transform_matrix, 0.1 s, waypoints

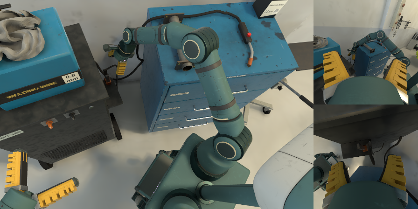R 668 -256 978, 25 38 -89, 84 -54 0, 76. L 439 213 1410, 14 -99 -7, -99 -14 -2, 87. Camera 275 157 1887, 11 -37 -92, -83 -55 12
right matrix: 0.480 0.842 0.247 0.668 0.750 -0.540 0.383 -0.256 0.456 0.001 -0.890 0.978; gripper: 0.076
left matrix: -0.007 -0.990 0.140 0.439 -0.072 -0.139 -0.988 0.213 0.997 -0.017 -0.070 1.410; gripper: 0.087

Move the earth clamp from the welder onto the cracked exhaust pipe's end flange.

right matrix: 0.480 0.842 0.247 0.685 0.750 -0.539 0.383 -0.224 0.456 0.001 -0.890 0.936
left matrix: -0.007 -0.990 0.140 0.439 -0.071 -0.139 -0.988 0.213 0.997 -0.017 -0.070 1.410
